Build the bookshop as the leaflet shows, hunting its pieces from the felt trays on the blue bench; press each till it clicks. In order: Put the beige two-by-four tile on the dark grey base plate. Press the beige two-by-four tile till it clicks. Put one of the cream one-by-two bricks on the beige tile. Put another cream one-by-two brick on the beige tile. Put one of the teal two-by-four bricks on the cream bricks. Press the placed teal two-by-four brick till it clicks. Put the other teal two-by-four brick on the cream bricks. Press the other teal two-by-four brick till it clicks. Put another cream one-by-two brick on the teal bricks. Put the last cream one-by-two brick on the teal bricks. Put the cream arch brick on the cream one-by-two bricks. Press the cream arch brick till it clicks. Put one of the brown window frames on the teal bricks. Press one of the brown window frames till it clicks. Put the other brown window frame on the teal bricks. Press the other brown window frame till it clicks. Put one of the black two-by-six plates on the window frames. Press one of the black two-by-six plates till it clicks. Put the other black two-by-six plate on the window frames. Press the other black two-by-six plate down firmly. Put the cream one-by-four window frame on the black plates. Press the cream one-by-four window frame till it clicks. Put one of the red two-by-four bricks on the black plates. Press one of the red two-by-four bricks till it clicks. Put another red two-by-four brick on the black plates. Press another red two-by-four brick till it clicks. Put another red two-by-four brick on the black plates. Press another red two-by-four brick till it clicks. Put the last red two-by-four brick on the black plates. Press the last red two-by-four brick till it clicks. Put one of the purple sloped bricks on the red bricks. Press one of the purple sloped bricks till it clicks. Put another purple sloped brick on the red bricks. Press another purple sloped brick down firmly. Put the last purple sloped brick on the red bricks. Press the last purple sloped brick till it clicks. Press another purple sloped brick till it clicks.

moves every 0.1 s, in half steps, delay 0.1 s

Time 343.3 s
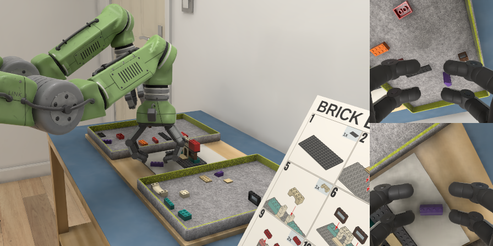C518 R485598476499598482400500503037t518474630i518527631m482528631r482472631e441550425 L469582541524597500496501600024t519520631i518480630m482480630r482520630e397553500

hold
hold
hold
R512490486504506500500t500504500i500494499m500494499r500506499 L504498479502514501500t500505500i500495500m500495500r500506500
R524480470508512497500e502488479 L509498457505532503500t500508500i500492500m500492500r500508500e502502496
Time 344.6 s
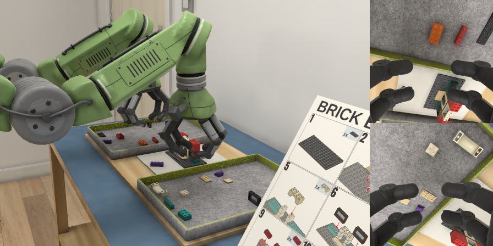C518 R509584451507599509410502544024t518479630i518518630m482519630r482481630e442548409 L478586506511599495577495563040t519528631i518472630m482472630r482527630e402553491

R550494442515526492500m500501500 L525532398509576509500
R534496461510518494500i500501500 L522532410508568506500
R516500481504510497500 L515526431504552505500
R505498496501504498500 L510518454503536504500
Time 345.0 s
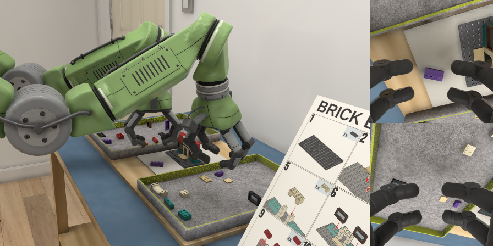C518 R520582439514597519420500560023t518480630i518519630m482520631r482480631e444550404 L483593485502600499599498514040t519528631i518472630m482472630r482527630e409555484

L505508478502518501500
L499502493
hold
hold
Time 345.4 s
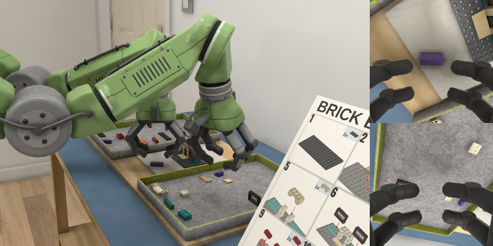C518 R521582438515597519421500562024t518480630i518520630m482520631r482480631e444550404 L485595479500600501600500497040t519528631i518472630m482472630r482527630e411556482

hold
hold
R496500503 L499500502
hold
hold
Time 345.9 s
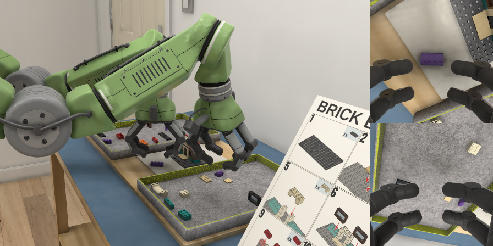C518 R521582439515597519421500562024t518480630i518520630m482520631r482480631e444550404 L485596479500600500600500497040t519528631i518472630m482472630r482527630e411556482

hold
L500516500
L500534500498502499500
L499538502
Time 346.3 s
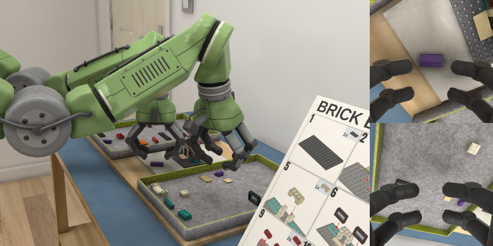C518 R521582439515597519421500562024t518480630i518520630m482520631r482480631e444550404 L485598479500600500600500497040t519528631i518472630m482472630r482527630e411557482

L499530502500502500500
L497516501
hold
hold
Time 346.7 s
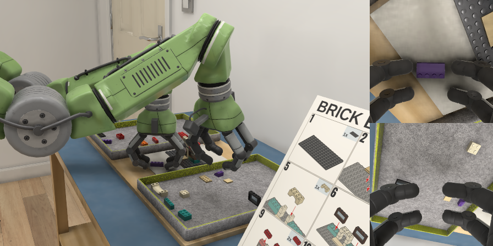C518 R521582439515597519421500562024t518480630i518520630m482520631r482480631e444550404 L485603479500600500600500496040t519528631i518472630m482472630r482527630e410560482

L498498499t500496500i500503500m500503500r500498500
Lt500493500i500505500m500505500r500495500
Lt500494500
Li500505500m500505500r500495500
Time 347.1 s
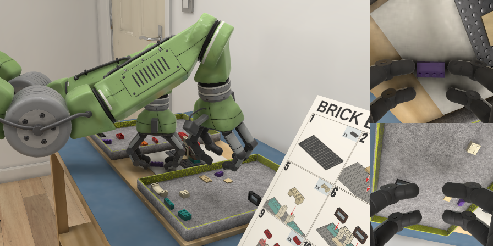C518 R521582439515597519421500562024t518480630i518520630m482520631r482480631e444550404 L485603479500600500600500496032t519523631i518475630m482475630r482525630e410560482

Li500505500m500505500r500495500
Lt500499500i500505500m500505500r500495500
Lt500498500i500505500m500505500r500495500
Lt500502500i500499500m500505500r500495500
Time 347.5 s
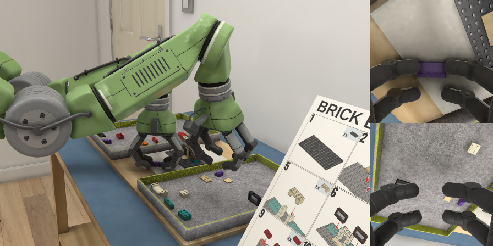C518 R521582439515597519421500562024t518480630i518520630m482520631r482480631e444550404 L485603479500600500600500496026t519522631i518480631m482481630r482519630e410560482

Lm500505500r500495500
Lm500505500r500495500
Lm500505500r500495500
Lm500505500r500495500
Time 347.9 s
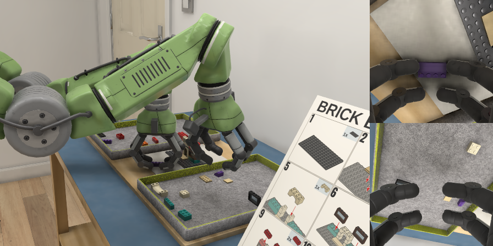C518 R521582439515597519421500562024t518480630i518520630m482520631r482480631e444550404 L485603479500600500600500496028t519523631i518479631m482486630r482514630e410560482

Lm500505500r500495500
Lm500505500r500495500
Lm500505500r500495500
Lm500505500r500495500
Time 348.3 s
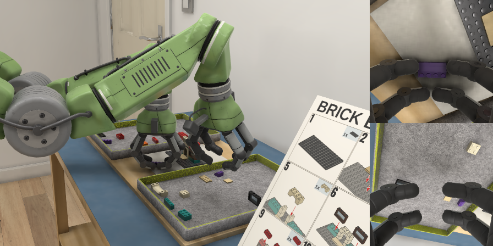C518 R521582439515597519421500562024t518480630i518520630m482520631r482480631e444550404 L485603479500600500600500496029t519523631i518479631m482492631r482508630e410560482

Lt500494499i500504499m500502499r500498499
Lt500494500i500502500m500502500r500498500
Lt500491500i500505500m500503499r500497499
Lt500496499i500502499m500503499r500498499
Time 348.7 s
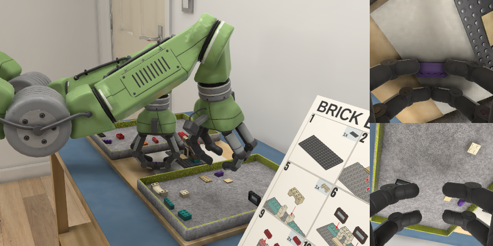C518 R521582439515597519421500562024t518480630i518520630m482520631r482480631e444550404 L485603479500600500600500496025t519520631i518479631m482493631r482507631e410560482

R497498501 Lt500495498i500507497m500506497r500494497
Lt500494496i500511495m500509495r500492495
Lt500493496i500511495m500509494r500491494
L497496501
L497490501
L497478501
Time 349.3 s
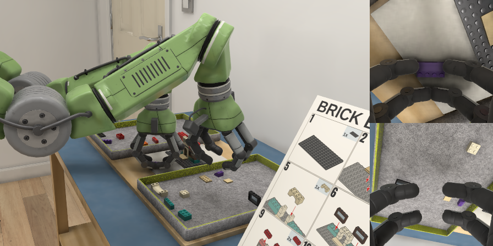C518 R521582439515597519421500562024t518480630i518520630m482520631r482480631e444550404 L485603479500600500600500496025t519519632i518479631m482494631r482506630e410560482

L498468499
L498464499
L498468499
L497480501
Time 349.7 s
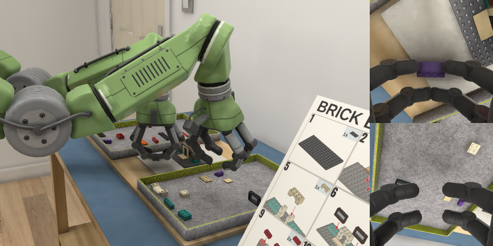C518 R521582439515597519421500562024t518480630i518520630m482520631r482480631e444550404 L485597479500600500600500496025t519519632i518479631m482494631r482506630e411557482

hold
hold
hold
L503494504500486500500
L509488509500470500500
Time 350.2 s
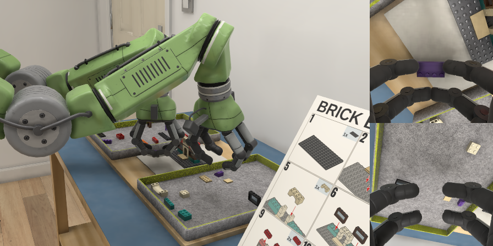C518 R521582439515597519421500562024t518480630i518520630m482520631r482480631e444550404 L485595479500600500600500496025t519519632i518479631m482494631r482506630e411556482

L517482515498452499500
L521478520498438499500
L523476521498428499500
L525476522500424500500
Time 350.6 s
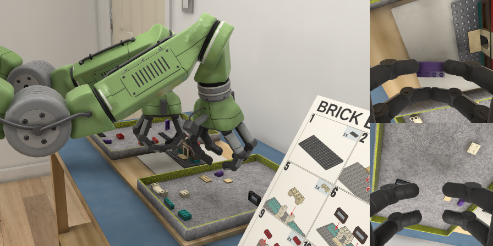C518 R521582439515597519421500562024t518480630i518520630m482520631r482480631e444550404 L488592482500600499596500526025t519519632i518479631m482494631r482506630e414552483

L525480522500424500500
L525480522500424500500
L525484522501424498500
L527486523499424497500
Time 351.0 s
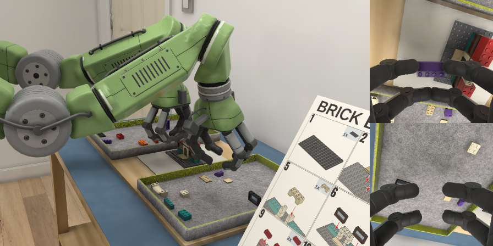C518 R521582439515597519421500562024t518480630i518520630m482520631r482480631e444550404 L494588486500600499569501572025t519519632i518479631m482494631r482506630e419546485

L525490522498422499500
L525492522498422499500
L525496522500424500500
L524498524500424500500
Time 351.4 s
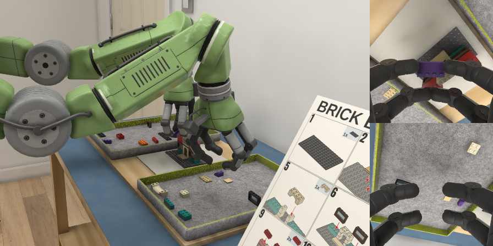C518 R521582439515597519421500562024t518480630i518520630m482520631r482480631e444550404 L500586491501600499522501598025t519519632i518479631m482494631r482506630e424540487

L523500521500428500500
L521500520501434498500
L517500515501448498500
L510500512499462497500
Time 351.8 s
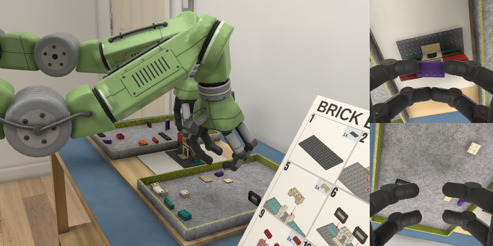C518 R521582439515597519421500562024t518480630i518520630m482520631r482480631e444550404 L505587495501600500471501596025t519519632i518479631m482494631r482506630e428536488

L504502506498480499500
L499500502
hold
hold
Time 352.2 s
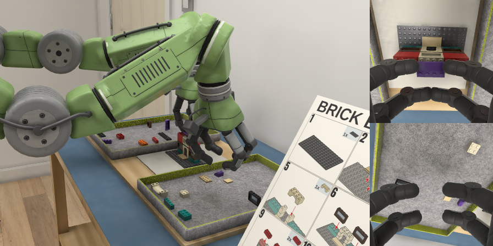C518 R521582439515597519421500562024t518480630i518520630m482520631r482480631e444550404 L507587497502600499454501589025t519519632i518479631m482494631r482506630e430535489

hold
L498506499502502501500
L498514499504500502500
L498512499
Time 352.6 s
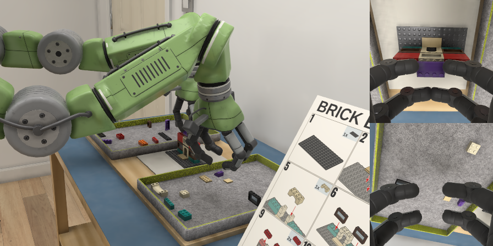C518 R521582439515597519421500562024t518480630i518520630m482520631r482480631e444550404 L507588496501600500455501589025t519519632i518479631m482494631r482506630e430535489

hold
L496500500
L495500502
hold
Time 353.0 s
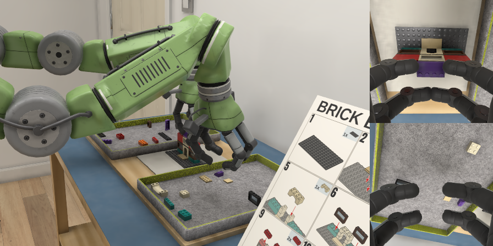C518 R521582439515597519421500562024t518480630i518520630m482520631r482480631e444550404 L507589496501600501455500589025t519519631i518479631m482494631r482506630e430535489

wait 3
L498500499
hold
hold
L497504501504500502500t500488493i500517491m500514490r500486490
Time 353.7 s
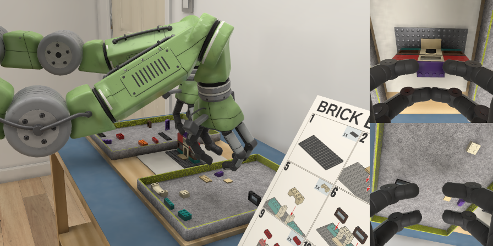C518 R521582439515597519421500562024t518480630i518520630m482520631r482480631e444550404 L507589496501600501455500589025t519519631i518479631m482494631r482506630e430536489

L497508501507500504500t500483489i500525484m500522482r500478483
L496514500507500504500t500481488i500528482m500524480r500476481
L496518500505500503500t500479487i500530482m500525480r500475481
L493520501498500499500
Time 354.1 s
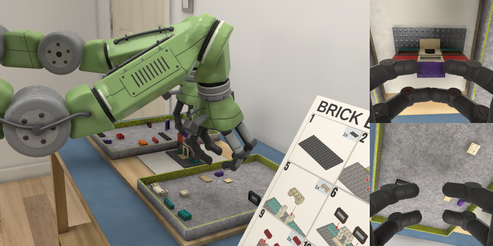C518 R521582439515597519421500562024t518480630i518520630m482520631r482480631e444550404 L506590496499600504455496589025t519519631i518478630m482495630r482505629e431535488

L495518502491500495500i500529483
L495518502487500495500
L495518502488500494500
L496518500496500498500
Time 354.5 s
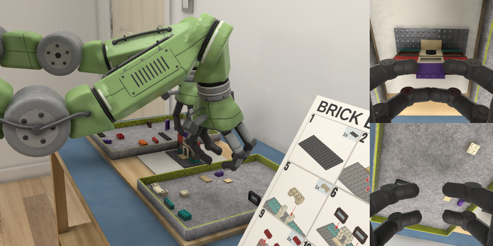C518 R521582439515597519421500562024t518480630i518520630m482520631r482480631e444550404 L506590496501600498456502590025t520519630i518478631m482495630r482505630e430536489

L496516500505498503500
L496508498507498504500
L498502499
L497502501502500501500
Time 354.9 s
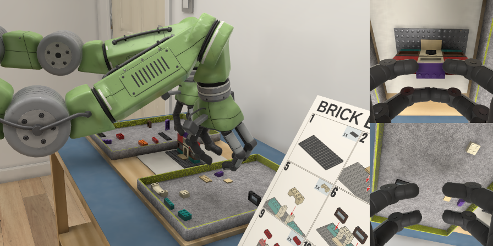C518 R521582439515597519421500562024t518480630i518520630m482520631r482480631e444550404 L506590496501600500455500589025t520519631i518478631m482495630r482505630e430536489

L497502501
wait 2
Lt499489494i500517492m500514491r500486491
Lt500500499i500501500m500501500r500499500
Lt500501500i500499500m500499500r500501500
Lt500502500i500498500m500499500r500501500
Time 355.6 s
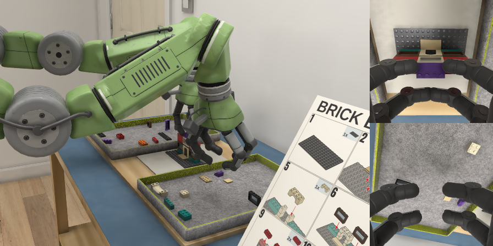C518 R521582439515597519421500562024t518480630i518520630m482520631r482480631e444550404 L507590496500600500455500589025t520519631i518478631m482494631r482505630e430536489

Lt500503500i500497500m500499499r500501499
Lt500504500i500496500m500498499r500502499
Lt500510502i500491500m500488500r500512500
Lt499513501i500487502m500482500r500519500
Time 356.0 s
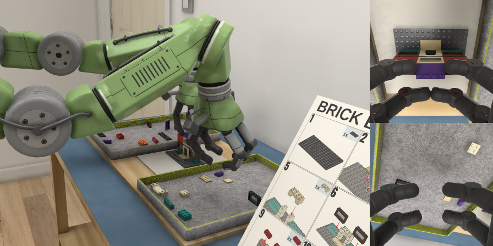C518 R521582439515597519421500562024t518480630i518520630m482520631r482480631e444550404 L507590496500600500455500589029t520521630i518476631m482492631r482507630e430536489

Lt499512502i500487502
Li500493501
L497492501t499504501i500495501
L497476501t499499500
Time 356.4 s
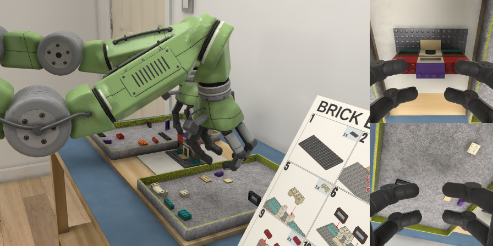C518 R521582439515597519421500562024t518480630i518520630m482520631r482480631e444550404 L507590496500600500455500589051t519533632i518466631m482476631r482525630e430536489

L498462499t500495499i500501500
L498458499t500492499i500505499
L496468498i500507499
L496482500t500496499i500507499
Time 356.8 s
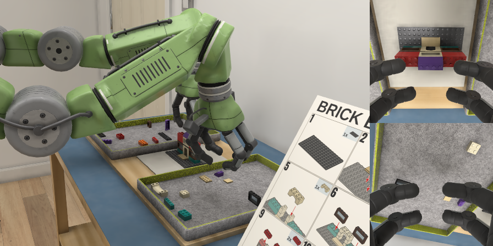C518 R521582439515597519421500562024t518480630i518520630m482520631r482480631e444550404 L507584496501600500455500589049t518530631i518465632m482474631r482526630e430533489

L497494501i500506499
Li500505500
Li500503500
L497498501500508500500t500497500i500504500m500506500r500495500
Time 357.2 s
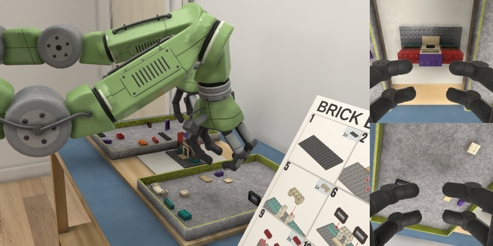C518 R521582439515597519421500562024t518480630i518520630m482520631r482480631e444550404 L506582496500600500455500589038t518526630i518472631m482474631r482526630e430532489

L493498501501520503500t500491500i500509500m500511500r500489500
L490500502502538505500t500489500i500512500m500512500r500488500
L489502503504556506500t500491500i500511500m500505500r500490500
L487502507503572508500t500494500i500505500m500505500r500495500
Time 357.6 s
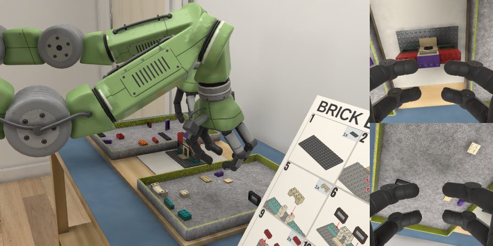C518 R521582439515597519421500562024t518480630i518520630m482520631r482480631e444550404 L506582497499600501468499595023t518519630i518480631m482483631r482518630e430532489

L487502507503582511500t500505500i500502499m500503499r500498499
L489504508503586511500t500498497i500511494m500513494r500489495
L490506506503588511500t500499500i500502500m500501500r500499500
L492506507503588511500t500496498i500505498m500505498r500495498
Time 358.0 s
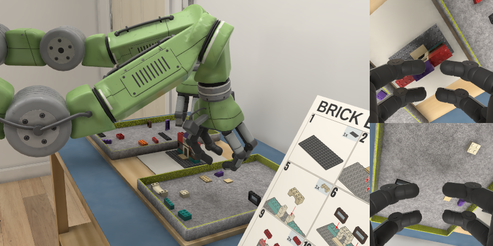C518 R521582439515597519421500562024t518480630i518520630m482520631r482480631e444550404 L504583498494600506522496597014t518517630i518487629m482489629r482512629e432533488

L495506506505588512500t500491496i500510495m500509495r500491495
L495508504504582509500t500499501i500497502m500497502r500503502
L497508501503570508500
L496510500502550505500m500494503e503524495
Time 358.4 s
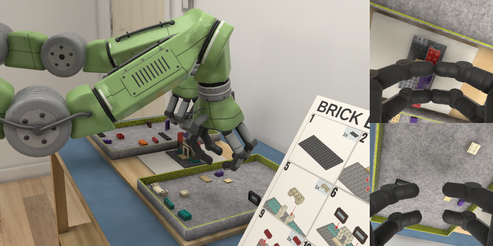C518 R521582439515597519421500562024t518480630i518520630m482520631r482480631e444550404 L503585500492599513574498567000t518509627i518495626m482494627r482506627e432537487

L497514501503528504500
L495520502502512501500
L497516501500504500500r500501500
L493522501t500498499i500502499m500502499r500498499
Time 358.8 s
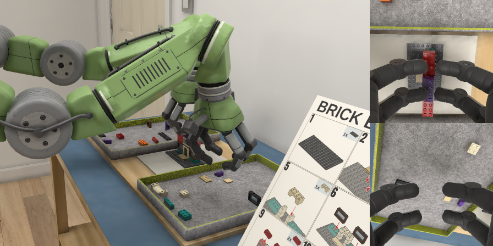C518 R521582439515597519421500562024t518480630i518520630m482520631r482480631e444551404 L503587500492598516589499546009t518513630i518488631m482488630r482512630e432541486

L490530502t500496498i500505497m500505498r500495497
L490534502t500496498i500506497m500506499r500494497
Re492476498 Lt500497499i500504498m500504501e496516500
L496516503t500499500r500492498
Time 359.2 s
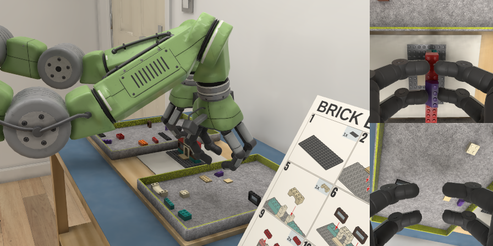C518 R521582439515597519421500562024t518480630i518520630m482520631r482480631e444551404 L502590500493599516589499546002t518509629i518491629m482489625r482515630e431543486

L499500502t500502501i500497501m500500505r500495499
L502490501t500508501i500491502m500494505r500502500
L502480501t500511502i500487503m500491505r500506500
L500472500t500509501i500490502m500490504r500507500
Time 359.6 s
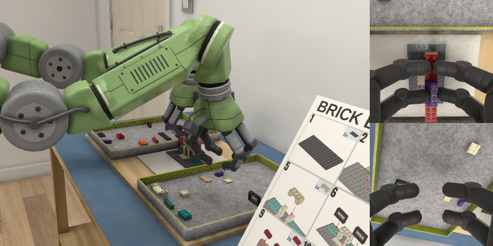C518 R521582439515597519421500562024t518480630i518520630m482520631r482480631e443548404 L502589500493599515589500546005t518511629i518490629m482488627r482514631e431543486

L498462499m500494502r500505500
L496464498r500502500
L496466498
L496478500
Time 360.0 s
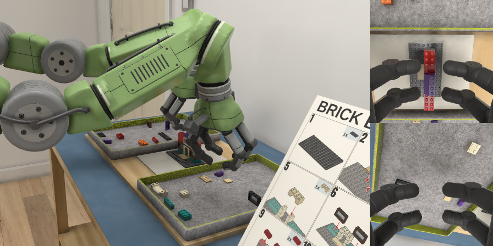C518 R521582439515597519421500562024t518480630i518520630m482520631r482480631e443548404 L503583500492598516589499546023t518520630i518481631m482480631r482520631e432539486

L497488501
hold
hold
hold
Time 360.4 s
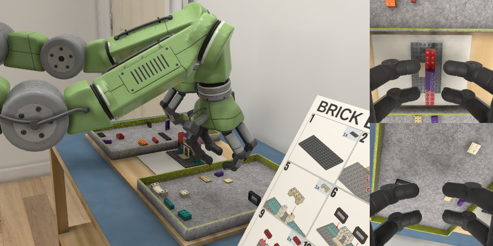C518 R521582439515597519421500562024t518480630i518520630m482520631r482480631e443548404 L503580500492598516589500546023t518520630i518480631m482480631r482520631e432537486

L493498519502490501500
L489498539503480504500
L483500568504466506500
L478504590505454507500
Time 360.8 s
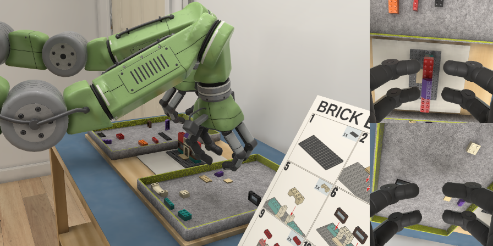C518 R521582439515597519421500562024t518480630i518520630m482520631r482480631e443548404 L501580505489598516584500554023t518520630i518480631m482480631r482520631e433536488

L474512608508446511500
L473518614508442511500
L473524614508442511500
L472530611509442509500
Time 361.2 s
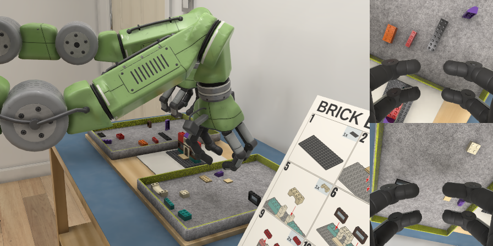C518 R521582439515597519421500562024t518480630i518520630m482520631r482480631e443548404 L496583527476596514557503582023t518520630i518480631m482480631r482520631e436531497

Re502502501 L475534602509448509500e528464564
L477536589507454508500e525466560
Re502496501 L481528567506466505500e523478548
L486520545505478503500
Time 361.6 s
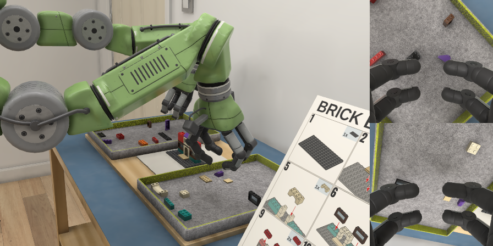C518 R521582439515597519421500562024t518480630i518520630m482520631r482480631e443548404 L491591546465593508525501597023t518520630i518480631m482480631r482520631e442524511

L494506521504490500500
hold
hold
hold
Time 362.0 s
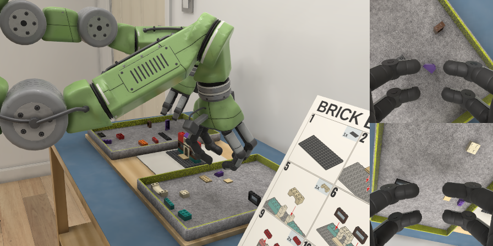C518 R521582439515597519421500562024t518480630i518520630m482520631r482480631e442547403 L490592551463593507518500598023t518520630i518480631m482480631r482520631e444523515

hold
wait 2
L497500496
hold
hold
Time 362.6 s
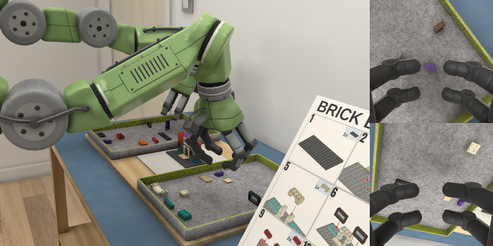C518 R521582439515597519421500562024t518480630i518520630m482520631r482480631e443547403 L491593551463593507518499598023t518520630i518480631m482480631r482520631e443523515

hold
L496514498498498499500
L495532497498496499500
L495536497
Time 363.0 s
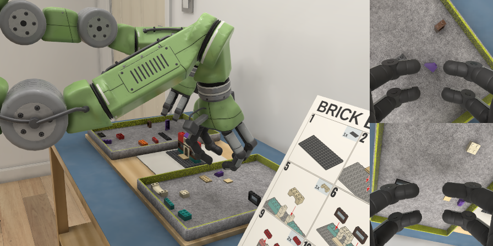C518 R521582439515597519421500562024t518480630i518520630m482520631r482480631e443547403 L491594550464593507518500598023t518520630i518480631m482480631r482520631e444523515

L496528498
L496514498
L496506498500500500500
hold
